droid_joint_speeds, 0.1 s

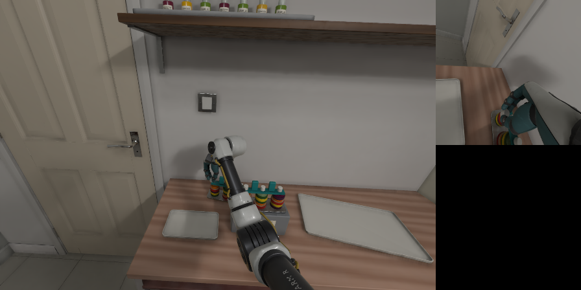R joints 55 20 74 26 -90 -13, 651 -364 149, -1 1 -100, 98 18 0, 10, tips 15 32 124, 23 55 126, 6 59 126, -10 41 59, -22 41 53. Torso joints 292. Base. Camera 112 -52 622, 76 -48 -44, -52 -86 4

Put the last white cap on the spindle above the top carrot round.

[0.13, -0.11, -0.23, -0.59, 0.15, 0.58, 1.00, 0.000, 0.000, 0.000, 0.000, 0.000, 0.000, 0.000, 0.000, 0.000, 0.000, 0.000, 0.000, 0.000, 0.000, 0.000, 0.000, 0.000, 0.000, 0.00]
